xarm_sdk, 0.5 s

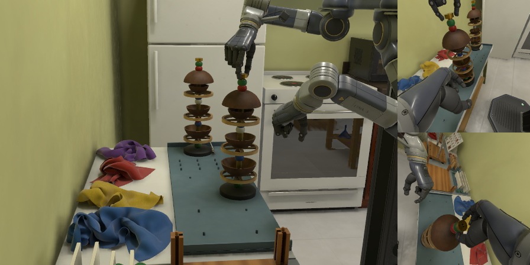R 469 55 403, 0 -1 -100, 61 79 -1, 21, tips 15 22 124, 15 72 125, 6 43 74, -10 40 65, -21 39 59. L 354 217 253, -29 -31 -91, -72 70 0, 19, tips 15 -23 125, 16 -71 125, 6 -43 74, -10 -40 66, -22 -39 60. Base. Camera 747 1347 601, -11 -95 -28, -99 11 1
right.set_servo_cartesian([469.0, 55.3, 403.2, -179.6, 0.4, 142.3])
right.set_gripper_position(186)
right.move_thumb(14.5, 21.8, 124.0)
right.move_index(15.0, 72.2, 125.0)
right.move_middle(6.0, 43.4, 73.7)
right.move_ring(-9.5, 39.9, 64.9)
right.move_little(-21.4, 38.9, 59.1)
left.set_servo_cartesian([353.6, 216.7, 253.4, -179.8, -25.1, -134.4])
left.set_gripper_position(172)
left.move_thumb(14.8, -22.7, 124.8)
left.move_index(15.5, -71.2, 125.5)
left.move_middle(6.4, -43.1, 73.8)
left.move_ring(-9.7, -40.2, 66.0)
left.move_little(-21.6, -38.9, 59.6)
base.move(0.0, 0.0, 0.0)

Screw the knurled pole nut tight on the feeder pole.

right.set_servo_cartesian([470.5, 55.0, 403.0, -179.7, -0.1, 192.3])
right.move_thumb(14.7, 21.7, 124.0)
right.move_index(15.6, 70.8, 125.2)
right.move_middle(5.8, 43.8, 73.4)
right.move_ring(-9.5, 39.9, 65.7)
right.move_little(-21.2, 39.0, 59.3)
left.set_servo_cartesian([353.6, 216.8, 253.3, -179.8, -25.1, -134.4])
left.set_gripper_position(170)
left.move_thumb(14.7, -22.8, 124.8)
left.move_index(15.5, -71.0, 125.4)
left.move_middle(6.3, -43.1, 73.7)
left.move_ring(-9.8, -40.2, 66.0)
left.move_little(-21.5, -38.8, 59.7)
